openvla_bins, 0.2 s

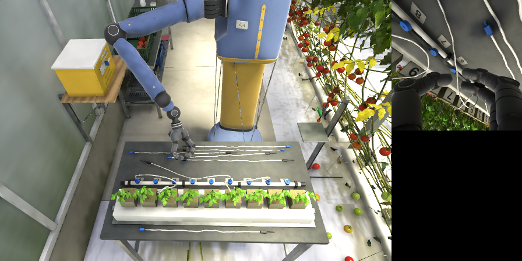R -62 156 1379, 23 96 17, 72 -28 63, 17, tips 0 -20 159, 15 19 160, -15 19 160. Base. Camera 2056, -4 -64 -77

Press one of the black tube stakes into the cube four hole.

98 124 133 150 109 128 29 128 128 128 128 128 128 128 128 128 128 128 128
